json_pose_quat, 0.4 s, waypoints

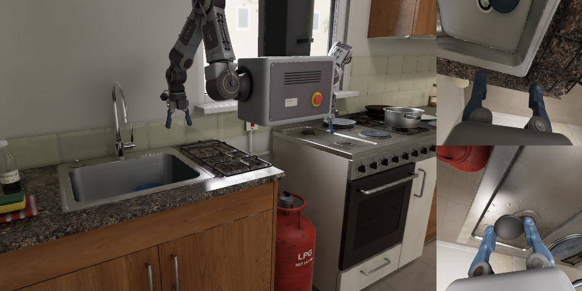R 266 -562 240, -10 -18 -98, 76 -65 4, 44. L 254 295 379, 0 0 -100, 0 -100 0, 72. Base. Camera -799 714 616, 84 -47 -28, -49 -87 -2
{"right": {"position": [0.266, -0.562, 0.240], "rotation": [0.060, 0.906, 0.412, -0.081], "gripper": 0.044}, "left": {"position": [0.254, 0.295, 0.379], "rotation": [0.000, -1.000, 0.000, 0.000], "gripper": 0.072}, "base": [0.000, 0.000, 0.000]}

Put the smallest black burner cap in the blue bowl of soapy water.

{"right": {"position": [0.298, -0.484, 0.245], "rotation": [0.031, 0.987, 0.150, -0.040], "gripper": 0.035}}
